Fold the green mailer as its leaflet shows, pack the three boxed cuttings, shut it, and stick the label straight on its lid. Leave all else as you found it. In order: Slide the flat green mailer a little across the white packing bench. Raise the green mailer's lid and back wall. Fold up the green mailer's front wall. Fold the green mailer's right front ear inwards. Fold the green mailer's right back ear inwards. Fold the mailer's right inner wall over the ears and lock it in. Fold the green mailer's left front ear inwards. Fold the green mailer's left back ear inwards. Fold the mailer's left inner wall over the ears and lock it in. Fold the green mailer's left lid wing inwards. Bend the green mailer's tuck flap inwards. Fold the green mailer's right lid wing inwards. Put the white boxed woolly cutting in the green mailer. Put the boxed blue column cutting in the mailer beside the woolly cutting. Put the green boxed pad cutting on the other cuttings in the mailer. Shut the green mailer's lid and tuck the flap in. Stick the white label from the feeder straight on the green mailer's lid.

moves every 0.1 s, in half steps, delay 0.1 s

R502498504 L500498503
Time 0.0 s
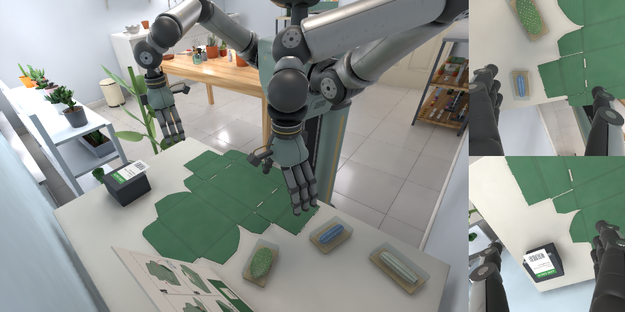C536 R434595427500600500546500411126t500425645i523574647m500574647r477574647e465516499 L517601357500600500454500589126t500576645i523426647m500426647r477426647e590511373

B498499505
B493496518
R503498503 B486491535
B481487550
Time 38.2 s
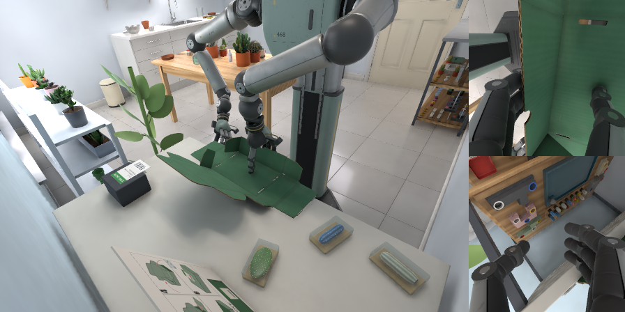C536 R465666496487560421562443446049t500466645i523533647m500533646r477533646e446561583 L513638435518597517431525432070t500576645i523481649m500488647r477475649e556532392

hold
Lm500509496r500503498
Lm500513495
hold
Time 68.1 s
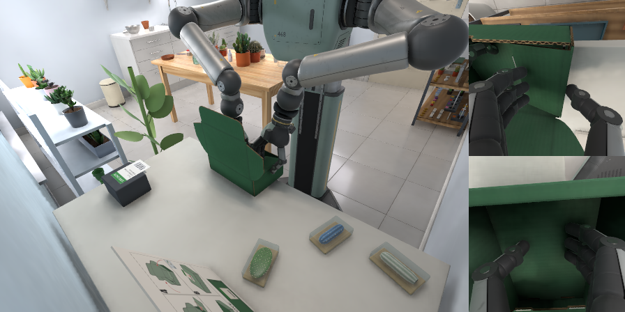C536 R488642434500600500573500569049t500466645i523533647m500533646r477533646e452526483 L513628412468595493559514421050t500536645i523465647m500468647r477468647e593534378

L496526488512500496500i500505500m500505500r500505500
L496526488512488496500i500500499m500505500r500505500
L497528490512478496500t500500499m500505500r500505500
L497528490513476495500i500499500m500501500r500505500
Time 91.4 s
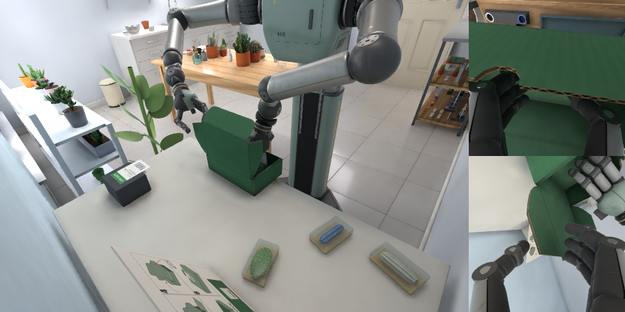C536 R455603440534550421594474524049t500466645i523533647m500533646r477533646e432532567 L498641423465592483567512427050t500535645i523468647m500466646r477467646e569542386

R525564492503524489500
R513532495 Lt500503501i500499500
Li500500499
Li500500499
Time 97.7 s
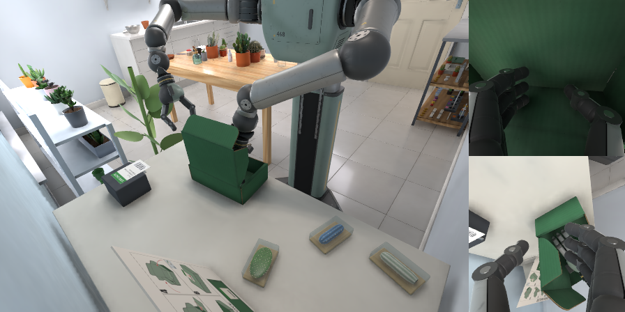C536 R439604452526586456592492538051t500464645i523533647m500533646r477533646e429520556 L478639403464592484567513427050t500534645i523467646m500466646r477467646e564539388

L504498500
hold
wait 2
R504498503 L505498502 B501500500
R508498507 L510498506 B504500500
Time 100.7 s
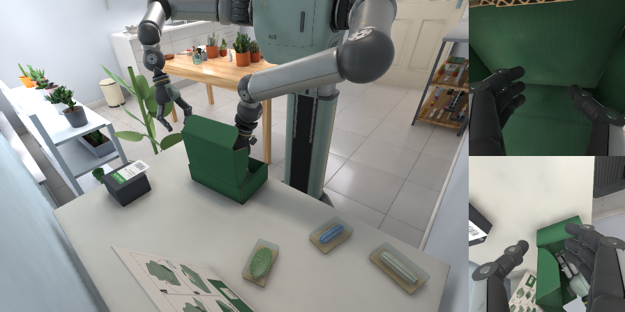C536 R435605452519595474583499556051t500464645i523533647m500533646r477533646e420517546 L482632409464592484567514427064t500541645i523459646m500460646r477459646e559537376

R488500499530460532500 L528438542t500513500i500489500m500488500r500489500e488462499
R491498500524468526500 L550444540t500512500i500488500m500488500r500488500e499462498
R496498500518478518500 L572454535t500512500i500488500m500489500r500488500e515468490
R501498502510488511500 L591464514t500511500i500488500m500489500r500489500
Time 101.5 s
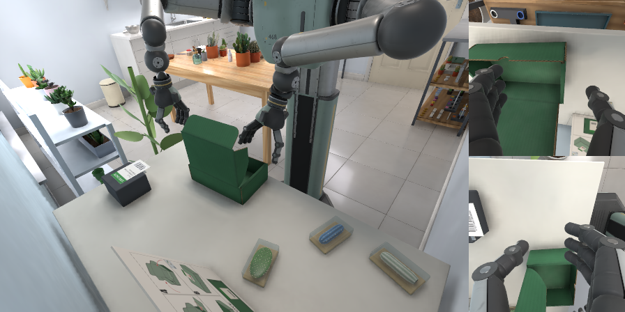C536 R431605453500600500562500578051t500464645i523533647m500533646r477533646e422507521 L511615414465592484566513426119t500569645i523431647m500432647r477432647e574525371

L585496438499506494500r500499500
L581500434499506494500e645500506
L579502430497506495500e642502522
L575502428498506496500e638502532
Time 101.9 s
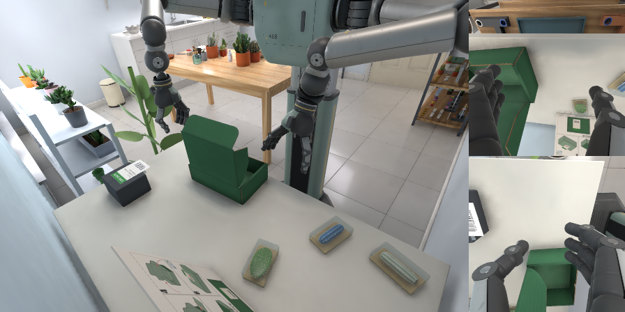C536 R431605452500600500562500578051t500464645i523533647m500533646r477533646e422507521 L529614400468594486563510423124t500572645i523430647m500429647r477430647e605525369

L573504424500506496500
L570504421499506494500
L567504420497506495500
L566506419497506495500
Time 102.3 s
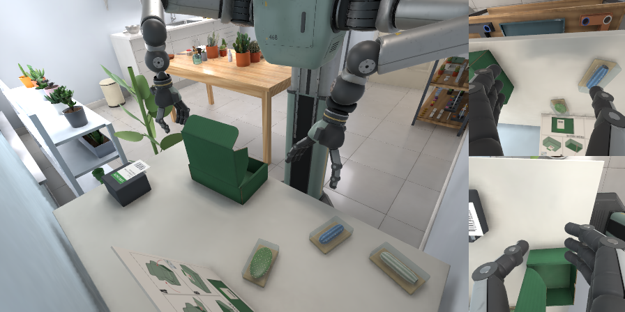C536 R432605452500600500562500578051t500464645i523533647m500533646r477533646e422507521 L545615383470594487559508420125t500572645i523430647m500429647r477430647e633526377

L563508418497506495500
L561508417498506496500
L560508415498506496500
L557508414499506494500
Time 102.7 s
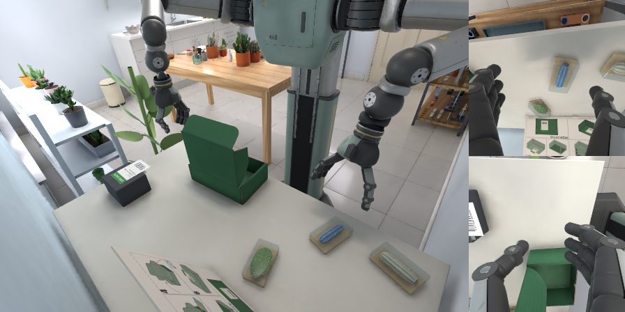C536 R431605452500600500562500578051t500464645i523533647m500533646r477533646e422507521 L559617365472595487556505417125t500572645i523430647m500429647r477430647e648527386

L555508415499506494500
L553508414497506495500
L552510413497506495500
L550510414498506496500
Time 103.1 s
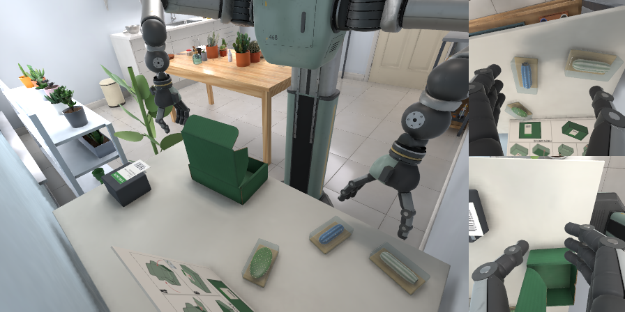C536 R431605452500600500562500578051t500464645i523533647m500533646r477533646e422507521 L571620345475596488552503414125t500572645i523430647m500429647r477430647e651528389

L546508415498506496500e482496482
L539506431498504496500e478494480
L525504453498502496500e480496483
L513502477
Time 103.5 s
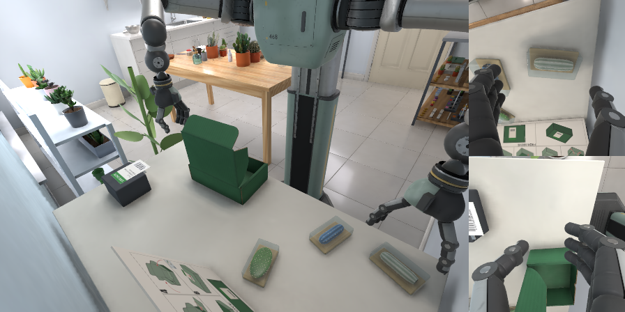C536 R432605452500600500562500578051t500464645i523533647m500533646r477533646e422507521 L581622328476596488548501412125t500572645i523430647m500429647r477430647e647527386

L504498495
hold
hold
hold
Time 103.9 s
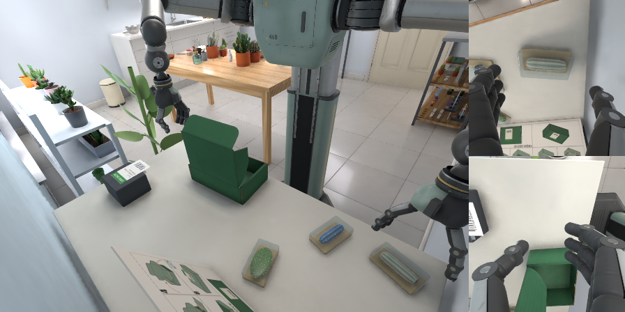C536 R432605452500600500562500578051t500464645i523533647m500533646r477533646e422507521 L582622326477597488548500412125t500572645i523430647m500429647r477430647e646527385

hold
R499500503 L497498504
R498500505 L496496505
R498500505
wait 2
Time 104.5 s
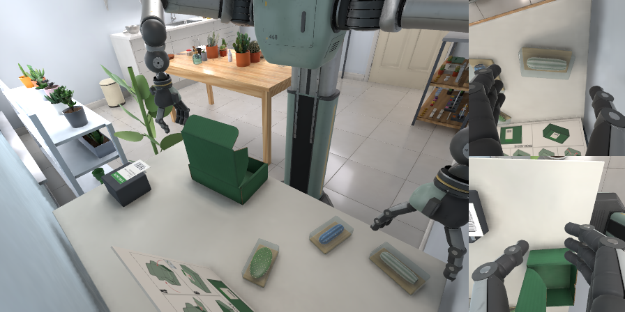C536 R431605453500600500562500578051t500464645i523533647m500533646r477533646e422507521 L581622326477597488548500412125t500572645i523430647m500429647r477430647e646527385

L489528501t500497500i500503500m500503500r500503500
L479556498t500493500i500506500m500506500r500506500
L481570498t500490500i500509500m500509500r500509500
L491568500t500490500i500510500m500510500r500510500
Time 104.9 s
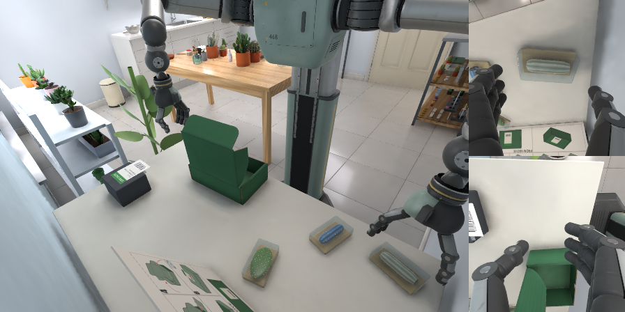C536 R431605453500600500562500578051t500464645i523533647m500533646r477533646e422507521 L579628326477597488548500412118t500569645i523433647m500433647r477433647e643528383

L498546505t500492500i500510500m500510500r500510500
L500520504i500511500m500511500r500511500
L502508504t500503501i500499500m500499500r500499500
L504508503t500498502i500498501m500498501r500498501
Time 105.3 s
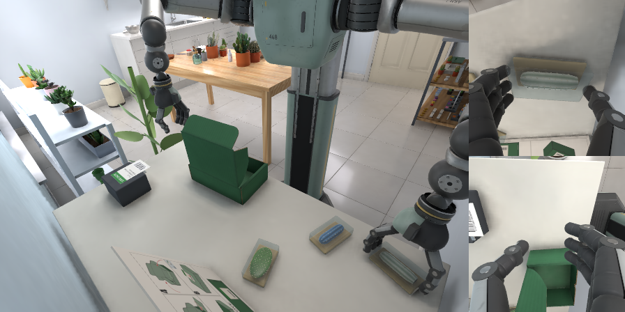C536 R431605452500600500562500578051t500464645i523533647m500533646r477533646e422507521 L578639326477597488548500412101t500562645i523443647m500443647r477443647e639531381

L503508501t500492503i500499501m500499501r500499501
Lt500493502i500503501m500503501r500503501
Lt500492500i500507500m500507500r500507500
hold
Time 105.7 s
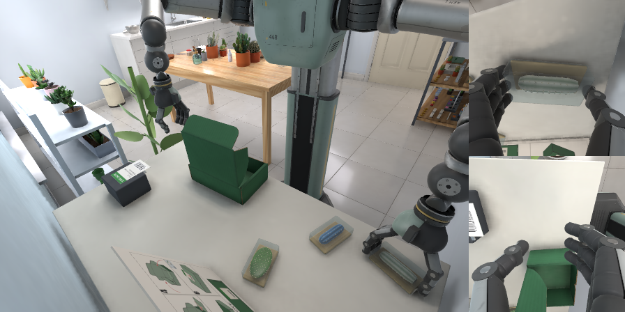C536 R431605452500600500562500578051t500464645i523533647m500533646r477533646e422507521 L578640325477597488548500412102t500561647i523441647m500441647r477441647e639531381

hold
Li500504500m500504500r500504500
Lt500491501
hold
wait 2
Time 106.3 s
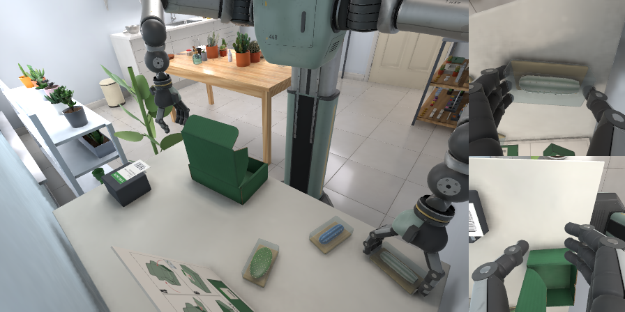C536 R431605452500600500562500578051t500464645i523533647m500533646r477533646e422507521 L578640326477597488548500412101t500562645i523443647m500443647r477443647e639531381

hold
L501494502
hold
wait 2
L500474504
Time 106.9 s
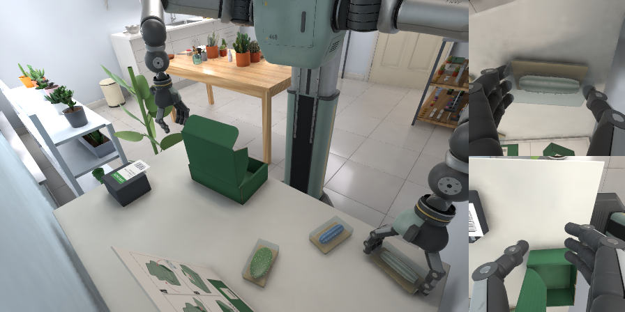C536 R431605453500600500562500578051t500464645i523533647m500533646r477533646e422507521 L578640325477597488548500412101t500562645i523443647m500443647r477443647e639531381

L499446507
L492424520
L484416540
L473426561
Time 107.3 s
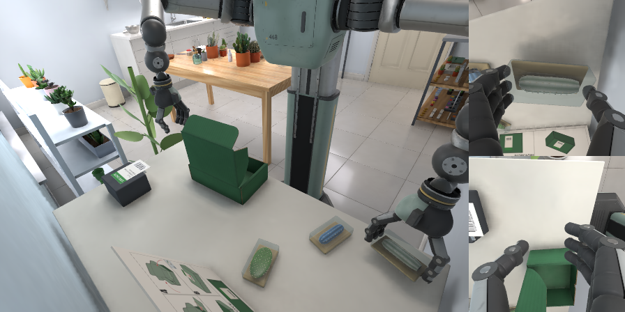C536 R431605452500600500562500578051t500464645i523533647m500533646r477533646e422507521 L577628328477597488548500412101t500562645i523443647m500443647r477443647e643529383

L463442577
L456456586500496500500
L454468589500492500500
L450474591500490500500
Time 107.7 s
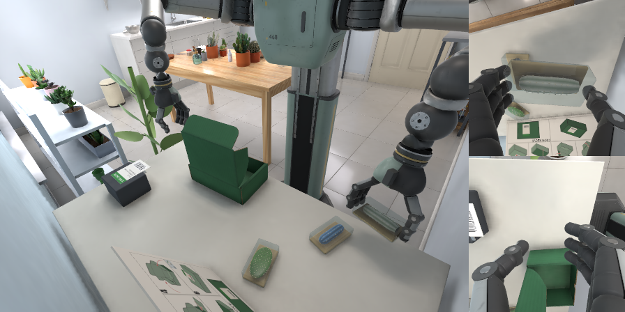C536 R431605453500600500562500578051t500464645i523533647m500533646r477533646e422507521 L569617345477596487550500414101t500562645i523443647m500443647r477443647e648527387

Re501498497 L448478592500488500500e477490482
L446482591500488500500e465488475
L445484589501490502500e452488468
L445490589503490501500
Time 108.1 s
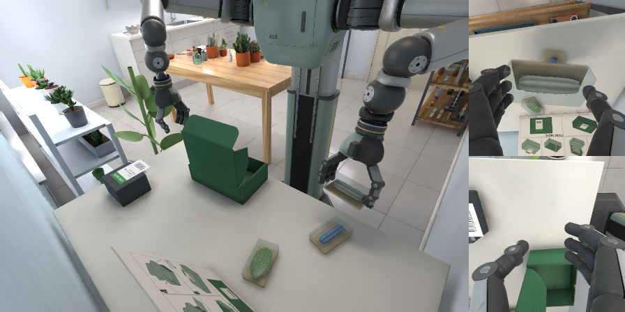C536 R431605453500600500562500578051t500464645i523533647m500533646r477533646e422507521 L557612365479596484558500418101t500562645i523443647m500443647r477443647e644525384

L441490587500488500500
L438492586500488500500
L436494585501488502500
L431496585501490502500e365474461
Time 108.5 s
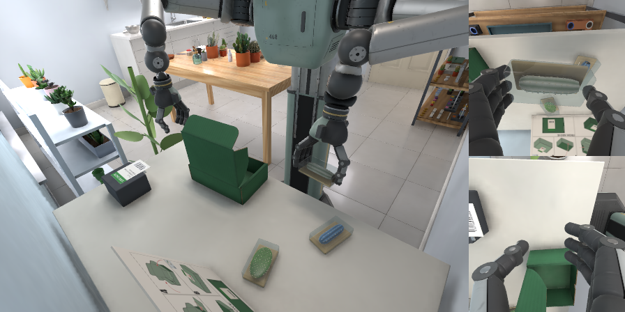C536 R431605453500600500562500578051t500464645i523533647m500533646r477533646e422507521 L544611383480597483564500423101t500562645i523443647m500443647r477443647e628523375

L430496583503490501500e353458472
L430496579503488501500e340450490
L428500578500488500500e334450505
L425502572500488500500e338456523
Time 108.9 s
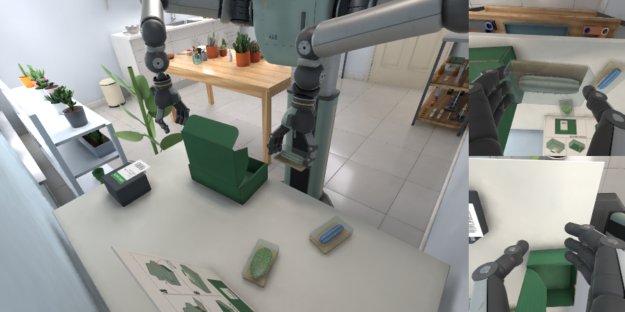C536 R431605453500600500562500578051t500464645i523533647m500533646r477533646e422507521 L528611400482597482571500429101t500562645i523443647m500443647r477443647e596515369

L420504568503488501500e355478537
L418506563503490501500e367482548
L414508556501490502500e379482553
L410510544500492500500e400498550
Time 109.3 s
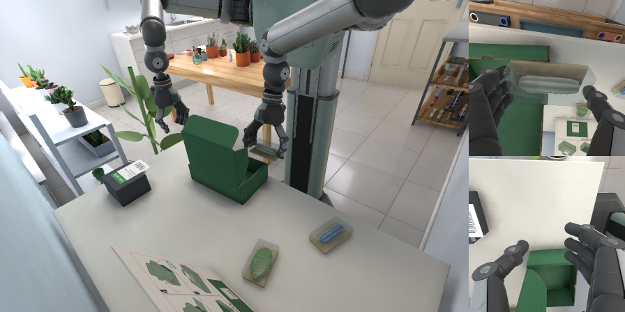C536 R431605453500600500562500578051t500464645i523533647m500533646r477533646e422507521 L510612414484597480577500436101t500562645i523443647m500443647r477443647e563508376

L406514532500494500500e419514544
L404520511e438522537
L409522493501500502500
L432518481
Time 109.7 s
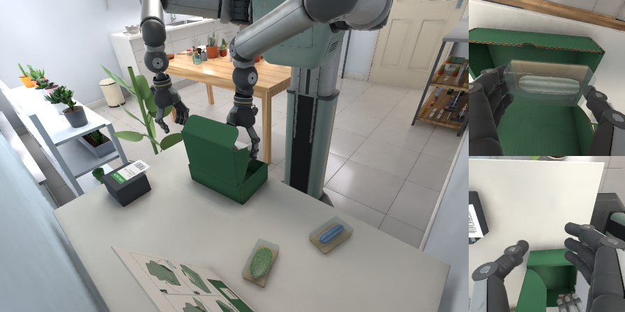C536 R431605453500600500562500578051t500464645i523533647m500533646r477533646e422507521 L489616419485597479579499439101t500562645i523443647m500443647r477443647e543509387

L454514476
L481508485
hold
hold
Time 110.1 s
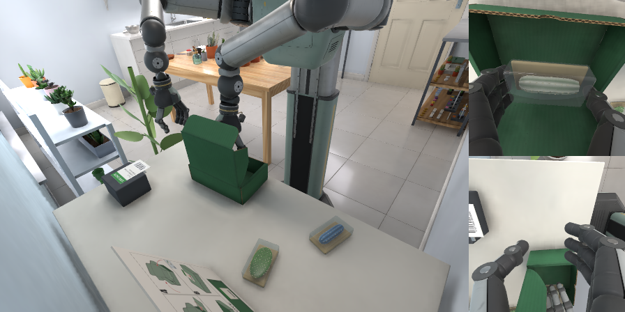C536 R431605453500600500562500578051t500464645i523533647m500533646r477533646e422507521 L480619415484597480579500439101t500562645i523443647m500443647r477443647e539513389

L503496501
hold
L502498499
L504500498
L505500497
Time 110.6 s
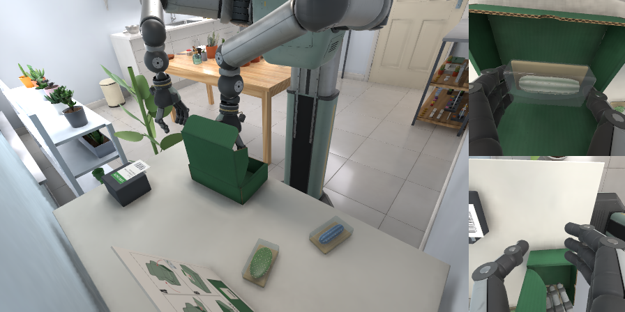C536 R431605453500600500562500578051t500464645i523533647m500533646r477533646e422507521 L480619415484597480579500438101t500562645i523443647m500443647r477443647e539513389

hold
hold
hold
L488528481
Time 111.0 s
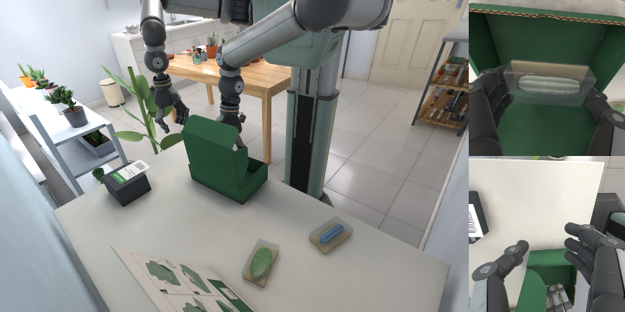C536 R431605453500600500562500578051t500464645i523533647m500533646r477533646e422507521 L480619415484597480579500438101t500562645i523443647m500443647r477443647e540513389

L475558465
L481576472500502500500e487552505
L492578484e484550508
L498556496
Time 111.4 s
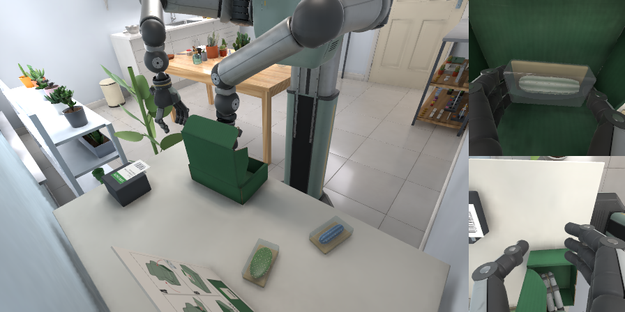C536 R431605453500600500562500578051t500464645i523533647m500533646r477533646e422507521 L476633409484597480578500438101t500562645i523443647m500443647r477443647e538521389

L503526501
L503504501
hold
hold
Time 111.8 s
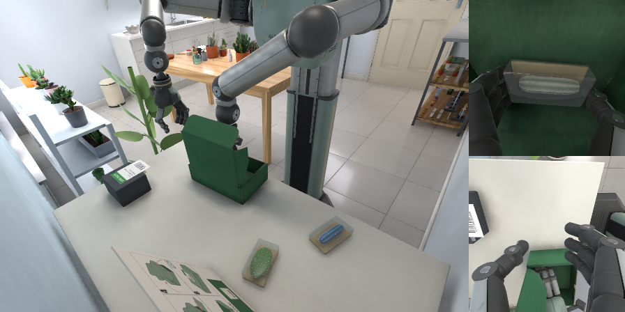C536 R431605453500600500562500578051t500464645i523533647m500533646r477533646e422507521 L476639409484597480578500438101t500562645i523443647m500443647r477443647e537526390

hold
L503502501
L503506501
L503508501
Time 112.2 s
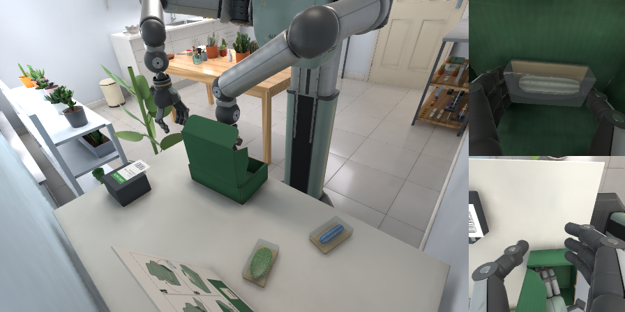C536 R431605453500600500562500578051t500464645i523533647m500533646r477533646e422507521 L476639409484597480578500438101t500562645i523443647m500443647r477443647e537526390

L503508501
L503498501
hold
hold
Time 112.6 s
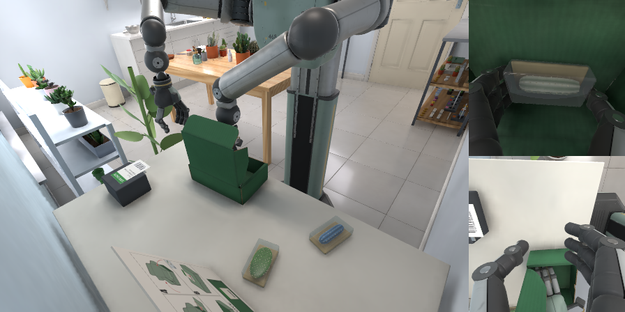C536 R431605453500600500562500578051t500464645i523533647m500533646r477533646e422507521 L476640409484597480578500438101t500562645i523443646m500443646r477443647e537527390

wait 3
Lt500492502
L500498500t500496501i500502500m500502500r500502500
L499498503t500500499i500499500m500499500r500499500
L501496502t500501500
L504488503i500499500m500499500r500499500
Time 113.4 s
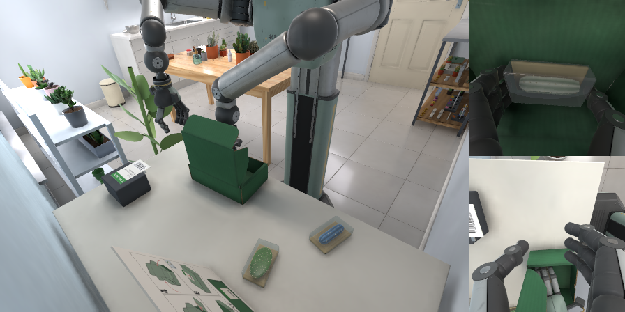C536 R431605453500600500562500578051t500464645i523533647m500533646r477533646e422507521 L475640409484597480578500438103t500563645i523442646m500442646r477442646e536527390

L509462504t500501500i500499500m500499500r500499500
L514436509t500501500i500498500m500498500r500498500
L523428518t500505500i500494500m500494500r500494500
L531432529t500507500i500491500m500491500r500491500e512456494
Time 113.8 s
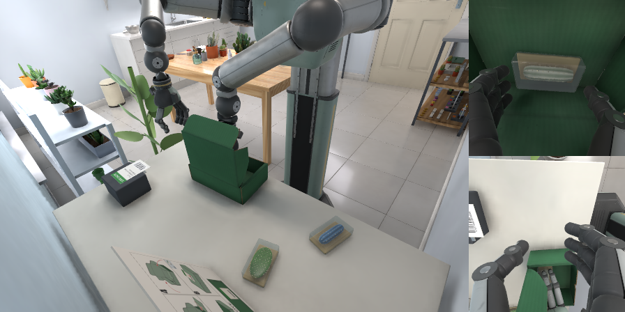C536 R431605453500600500562500578051t500464645i523533647m500533646r477533646e422507521 L477630410484597480578500438106t500564645i523440646m500440646r477440647e538522389

L555444537t500507500i500491500m500491500r500491500e518456491
L578454538500502500500i500494500m500494500r500494500
L595462523499516498500i500497500m500497500r500497500
L603470499500530496500
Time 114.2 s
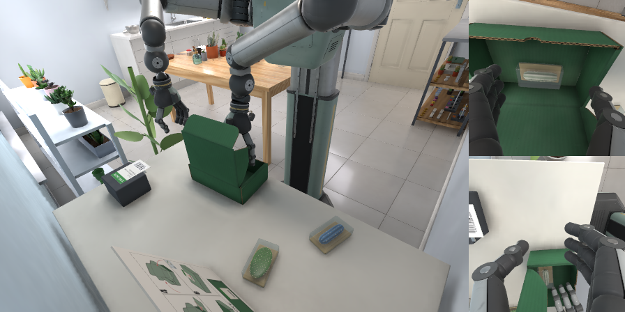C536 R431605453500600500562500578051t500464645i523533647m500533646r477533646e422507521 L490619418483597480577500436124t500572645i523430646m500430646r477430646e542513387

L604478475499546494500
L602484459500556491500e614478450
L596490446499560489500e629484454
L590494438500562491500e644494462
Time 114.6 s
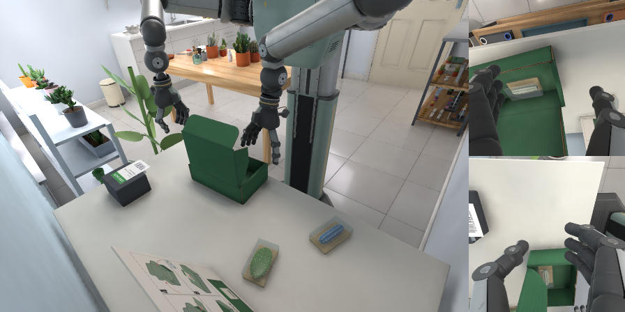C536 R431605453500600500562500578051t500464645i523533647m500533646r477533646e422507521 L512614412482597486549497413125t500572645i523429646m500429646r477429646e562507376

L583498430500562491500
L576500425498562492500e645522484
L570504417498562492500e637534495
L562508412499562489500e612538503
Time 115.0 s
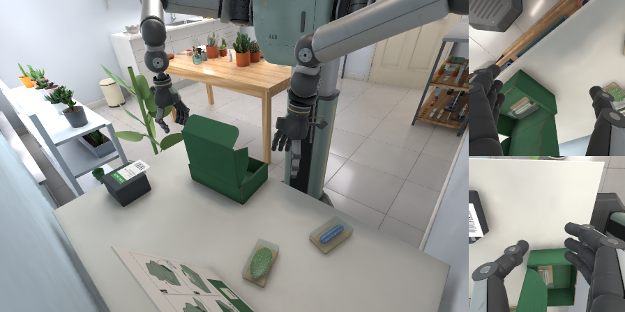C536 R431605453500600500562500578051t500464645i523533647m500533646r477533646e422507521 L529614397482598494504495400125t500572645i523429646m500429646r477429646e595508370

L556508408499562489500e583534509
L551508406498564492500e557518511
L543510404498564492500
L537512402498562492500
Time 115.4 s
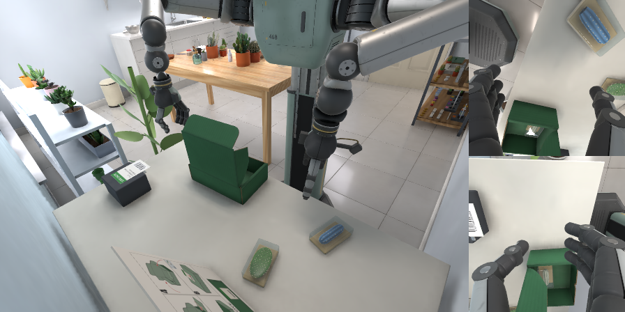C536 R431605453500600500562500578051t500464645i523533647m500533646r477533646e422507521 L542617376488599501457496410125t500572645i523429646m500429646r477429646e616515372

L532514400498562492500e489512497
L526514401498562492500e471510492
L516512422498550492500e461502491
L510506445497536495500
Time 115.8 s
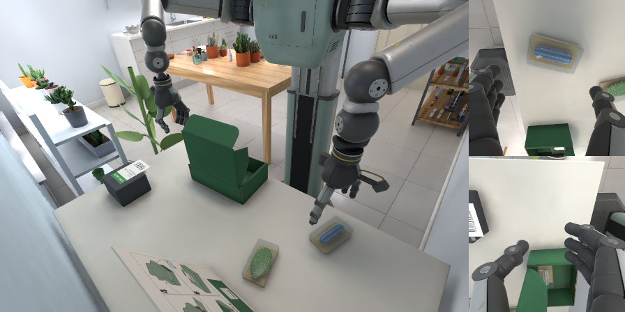C536 R431605453500600500562500578051t500464645i523533647m500533646r477533646e422507521 L548620354495600505422499438125t500572645i523429646m500429646r477429646e616516372

L504502473496520497500
hold
L501498502500500500500
hold
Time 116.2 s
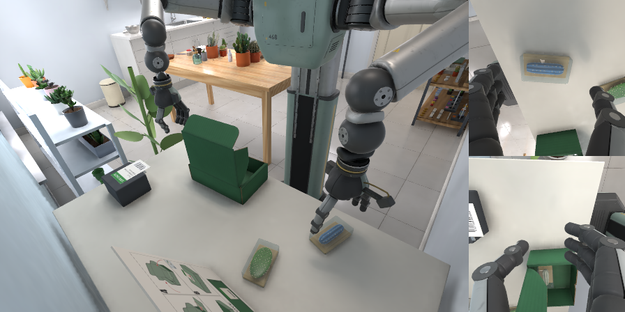C536 R431605453500600500562500578051t500464645i523533647m500533646r477533646e422507521 L549621349497600505415500448125t500572645i523429646m500429646r477429646e612516371

hold
hold
hold
L500498504
L498498505
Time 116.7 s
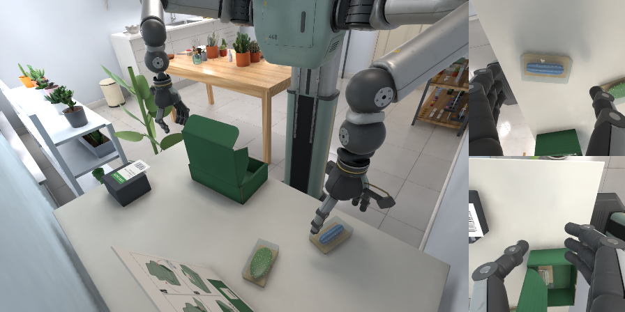C536 R431605453500600500562500578051t500464645i523533647m500533646r477533646e422507521 L549621349497600505415500448125t500572645i523429646m500429646r477429646e612516371

L500498504
hold
hold
hold
L498530510t500496500i500504500m500504500r500504500
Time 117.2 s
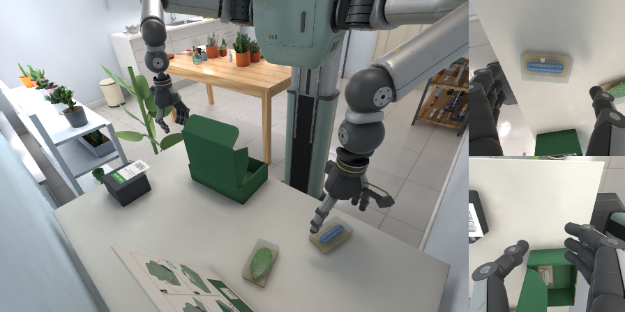C536 R431605453500600500562500578051t500464645i523533647m500533646r477533646e422507521 L549621349497600505415500447125t500572645i523429646m500429646r477429646e612516371

L497564515500498500500t500492500i500508500m500508500r500507500
L498578514500496500500t500490500i500510500m500510500r500510500
Re500502496 L499572507t500490500i500510500m500510500r500510500e484546495
L500550504t500492500i500510500m500510500r500510500e487538497
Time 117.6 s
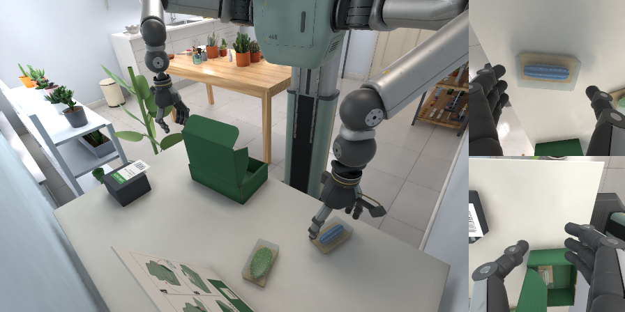C536 R431605453500600500562500578051t500464645i523533647m500533646r477533646e422507521 L548632351497600505416501446110t500565645i523437647m500437647r477437647e609521370

L502524504t500494500i500505500m500505500r500510500
L501508502t500503500i500501500m500501500r500501500
L501506502t500499502i500501501m500501501
L501506502t500494502i500502501m500503501r500501501
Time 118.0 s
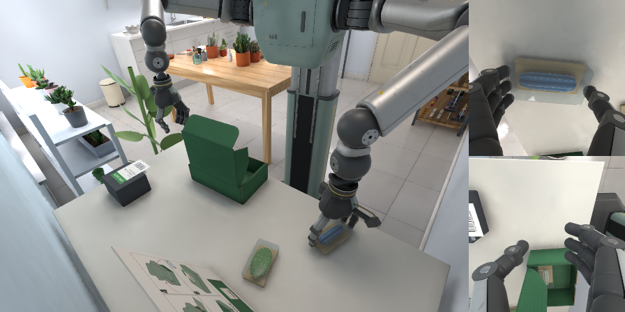C536 R431605453500600500562500578051t500464645i523533647m500533646r477533646e422507521 L548639352497600505416500446102t500563645i523443646m500443646r477443646e608526369

Lt500492502i500504501r500502501
Lt500490501i500508500m500506500r500506500
Lm500507500
Lr500506500
Lr500504501
Li500506501m500505501
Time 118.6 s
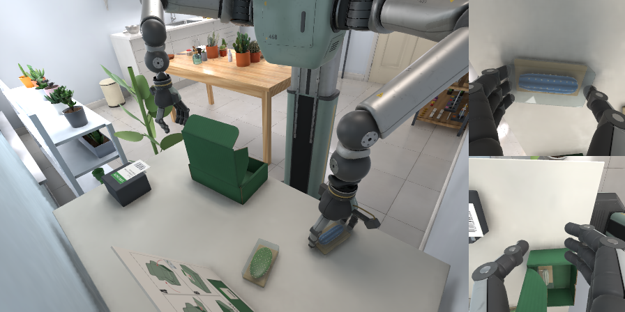C536 R431605453500600500562500578051t500464645i523533647m500533646r477533646e422507521 L548640352497600505416500446101t500563645i523444646m500444646r477444647e608527369

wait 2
L501474502
L502446504
L498422514
L496412531500498500500
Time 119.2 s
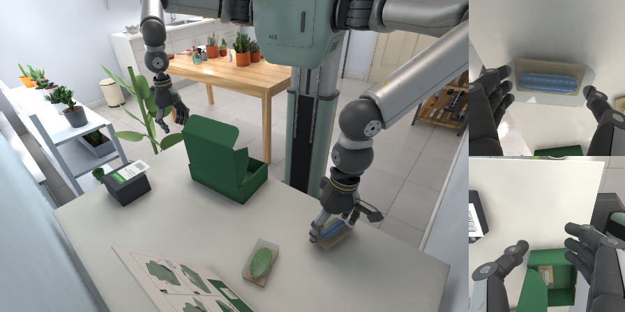C536 R431605452500600500562500578051t500464645i523533647m500533646r477533646e422507521 L548633352497600505416500446101t500562645i523444647m500444647r477444647e610524370

L490418555500486500500
L485436575500472500500
L479452585500456500500
L474464590500440500500e486486498
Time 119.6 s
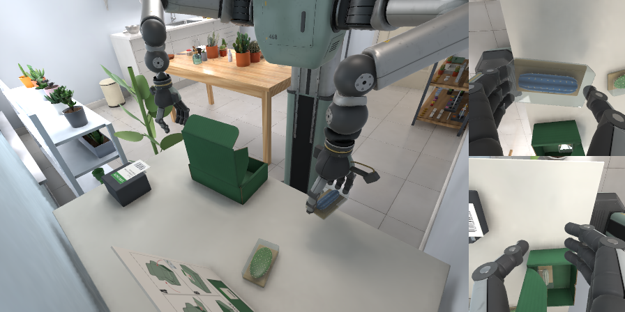C536 R431605453500600500562500578051t500464645i523533647m500533646r477533646e422507521 L546617365496600504425500434101t500562645i523444647m500444647r477444647e615519371

L469474593500434500500
L463480593500432500500
L457486592500432500500
L454490589501430502500
